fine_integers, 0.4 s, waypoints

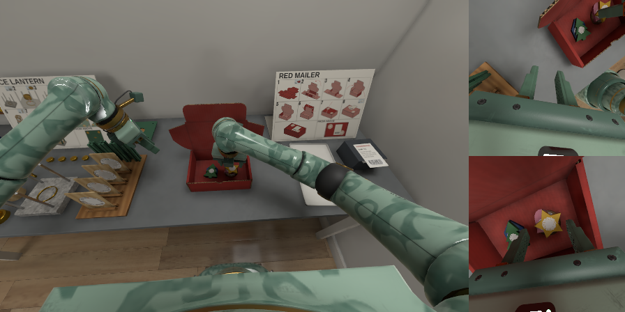R 495 -8 69, 21 -3 -98, -16 -99 0, 64. L 498 246 182, 12 -29 -95, -77 -63 10, 30. Base. Head -3 53. Camera 157 -4 572, 60 -3 -80, -5 -100 0
49535,-849,6873,31009,-2561,3286,6405,49843,24602,18239,26335,-12176,3386,2994,0,0,0,-518,9300

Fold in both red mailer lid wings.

49544,-4327,15613,31680,2743,2688,4705,51727,24280,18407,24237,-14081,4523,2994,-1,1,-2,-517,9305
